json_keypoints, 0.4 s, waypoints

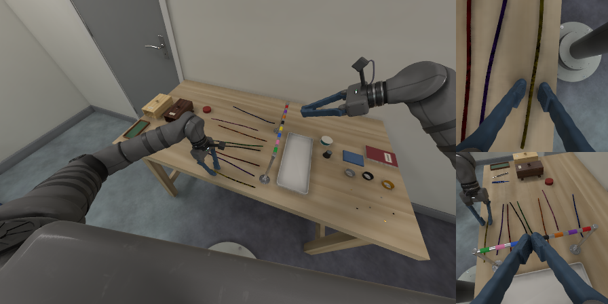R 571 -182 287, 29 74 -61, 95 -30 8, 0. L 443 134 17, -10 -30 -95, -95 31 0, 20. Camera 94 12 619, 61 10 -79, 17 -99 0
{"right": {"points": [536.5, -270.5, 360.2, 561.6, -178.8, 286.2, 580.6, -184.9, 287.9]}, "left": {"points": [455.2, 169.6, 130.7, 423.9, 140.0, 16.9, 462.2, 127.4, 16.8]}}

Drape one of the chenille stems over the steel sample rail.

{"right": {"points": [536.7, -270.4, 360.2, 561.8, -178.8, 286.2, 580.8, -184.9, 287.8]}, "left": {"points": [454.2, 169.5, 126.7, 427.7, 138.3, 12.9, 456.4, 128.8, 12.8]}}
